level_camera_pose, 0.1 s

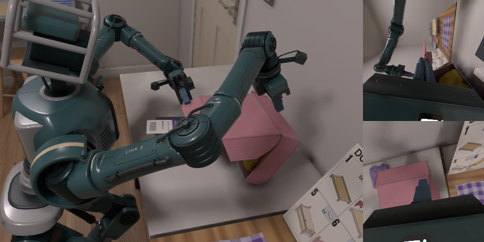R 284 532 762, 43 90 9, 23 -1 -97, 0. L 39 625 904, 23 0 -97, 33 94 8, 2. Base. Camera 830, 2 61 79, 100 -3 0
R571633440543590509523499403000 L510656476523500403533594508002 B500500500

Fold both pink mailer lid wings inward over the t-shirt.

R571633440543590509523499403001 L508657476523499403530595506000
